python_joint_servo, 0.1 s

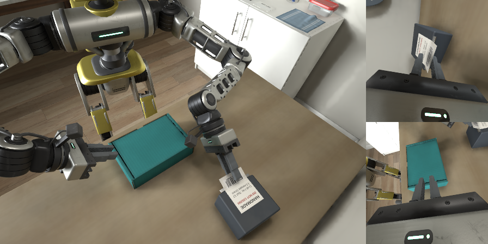R joints 98 50 -98 90 -38 67 -73, 460 -110 137, -14 75 -64, 98 20 3, 13. L joints 70 36 -71 98 -156 75 -22, 626 171 93, 82 10 -56, -56 -6 -83, 21. Torso joints 297. Base. Camera 793 -90 642, -54 30 -78, 42 90 6
right.servo_j([1.712, 0.869, -1.705, 1.575, -0.670, 1.163, -1.275])
right.gripper.move(0.013)
left.servo_j([1.217, 0.633, -1.231, 1.717, -2.723, 1.309, -0.392])
left.gripper.move(0.021)
torso.move(0.297)
base.move(0.000, 0.000, 0.000)

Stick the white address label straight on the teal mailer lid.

right.servo_j([1.711, 0.869, -1.705, 1.574, -0.670, 1.164, -1.275])
left.servo_j([1.216, 0.635, -1.231, 1.719, -2.722, 1.309, -0.391])
left.gripper.move(0.000)
